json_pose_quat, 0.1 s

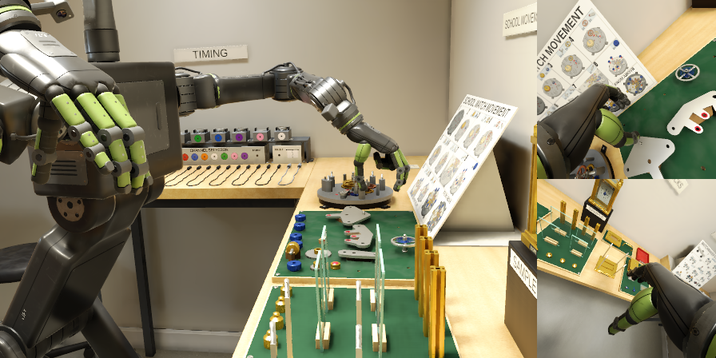R 350 -458 254, 0 0 -100, 100 0 0, 96, tips 15 -12 123, 21 106 124, 4 106 125, -13 107 122, -28 104 102. L 523 227 89, 3 1 -100, -100 -9 -3, 55, tips 15 -11 124, 23 -81 125, 6 -82 125, -10 -41 65, -22 -39 59. Base. Camera 683 -835 344, -36 91 -21, 93 35 -5
{"right": {"position": [0.350, -0.458, 0.254], "rotation": [0.001, -0.707, -0.707, 0.000], "gripper": 0.096, "thumb": [0.015, -0.012, 0.123], "index": [0.021, 0.106, 0.124], "middle": [0.004, 0.106, 0.125], "ring": [-0.013, 0.107, 0.122], "little": [-0.028, 0.104, 0.102]}, "left": {"position": [0.523, 0.227, 0.089], "rotation": [0.013, -0.737, 0.675, -0.009], "gripper": 0.055, "thumb": [0.015, -0.011, 0.124], "index": [0.023, -0.081, 0.125], "middle": [0.006, -0.082, 0.125], "ring": [-0.010, -0.041, 0.065], "little": [-0.022, -0.039, 0.059]}, "base": [0.000, 0.000, 0.000]}

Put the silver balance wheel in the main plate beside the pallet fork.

{"left": {"position": [0.545, 0.177, 0.086], "rotation": [0.011, -0.710, 0.704, -0.010], "gripper": 0.057, "index": [0.024, -0.083, 0.125], "middle": [0.006, -0.083, 0.125], "ring": [-0.010, -0.041, 0.066]}}
